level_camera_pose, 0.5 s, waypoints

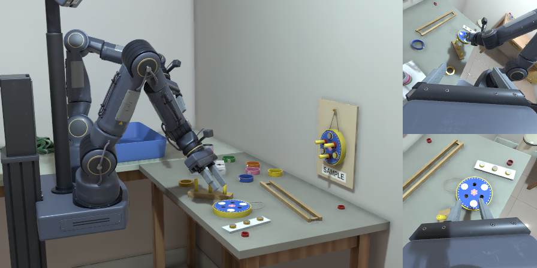R 50 503 1578, 58 74 -34, -51 -1 -86, 40. L -113 291 1879, 30 60 -74, -69 -40 -60, 110. Base. Camera 579, 0 21 98, 100 1 0
R513626645558574466449499414040 L472573720530560426431460440110 B500500500

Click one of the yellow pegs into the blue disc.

R488624672557582493487500401030
